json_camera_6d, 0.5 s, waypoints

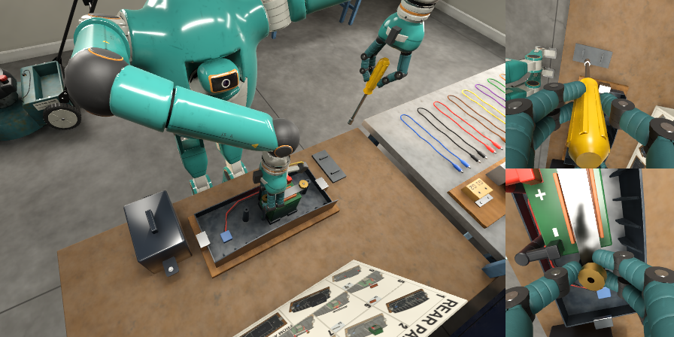R 39 78 663, -6 58 81, 32 78 -53, 12, tips 0 -16 144, 12 11 145, -12 15 146. L 308 -225 627, -6 55 83, 61 68 -40, 13, tips 0 16 145, 12 -12 145, -12 -16 146. Base. Camera 742, 6 -55 -83
{"right": {"position": [0.039, 0.078, 0.663], "rotation": [0.945, -0.233, 0.230, 0.322, 0.783, -0.532], "gripper": 0.012, "thumb": [0.000, -0.016, 0.144], "index": [0.012, 0.011, 0.145], "middle": [-0.012, 0.015, 0.146]}, "left": {"position": [0.308, -0.225, 0.627], "rotation": [0.788, -0.484, 0.380, 0.612, 0.680, -0.404], "gripper": 0.013, "thumb": [0.000, 0.016, 0.145], "index": [0.012, -0.012, 0.145], "middle": [-0.012, -0.016, 0.146]}, "base": [0.000, 0.000, 0.000]}

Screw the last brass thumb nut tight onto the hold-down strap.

{"right": {"position": [0.041, 0.078, 0.661], "rotation": [0.815, 0.508, -0.280, -0.575, 0.645, -0.504], "gripper": 0.014, "thumb": [0.000, -0.017, 0.144], "index": [0.012, 0.013, 0.145], "middle": [-0.012, 0.017, 0.146]}, "left": {"position": [0.308, -0.225, 0.626], "rotation": [0.783, -0.486, 0.389, 0.619, 0.675, -0.402], "gripper": 0.000, "thumb": [0.000, -0.005, 0.135], "index": [0.012, -0.002, 0.141], "middle": [-0.012, 0.004, 0.137]}, "base": [0.000, 0.000, 0.000]}
